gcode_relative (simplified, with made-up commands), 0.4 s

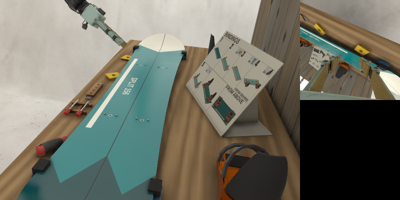R 683 -726 69, -22 -81 -55, 93 0 -37, 84. Base. Camera -760 -1088 483, 88 11 -46, 15 -99 7

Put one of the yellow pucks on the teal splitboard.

G91 G1 X26.8 Y9.7 Z-5.7 A3.4 B-18.0 C-12.1 S84.0
